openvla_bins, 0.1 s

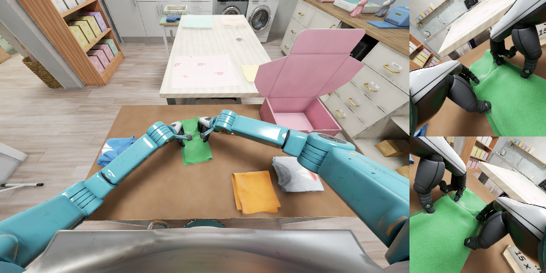R -14 -10 682, -19 61 77, -38 -77 51, 37, tips 15 11 124, 15 82 125, 6 43 74. L -106 9 666, 19 53 82, 13 82 -56, 37, tips 15 -11 124, 15 -82 126, 6 -44 74. Base. Head 0 54. Camera 1365, 0 -58 -81

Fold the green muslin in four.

128 129 129 128 128 128 99 128 128 128 128 128 128 128 128 128 128 128 128 128 128 128 98 128 128 128 128 128 128 128 128 128 128 128 128 128 128
